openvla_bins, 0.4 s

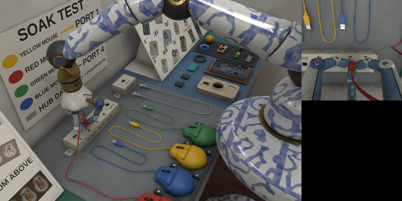R -205 77 857, 9 78 62, -86 38 -35, 10, tips 0 -15 133, 10 11 132, -7 4 129. Base. Camera 675, 0 -76 -65

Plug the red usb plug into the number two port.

120 129 134 124 132 121 0 128 130 127 127 126 127 130 127 127 128 128 128
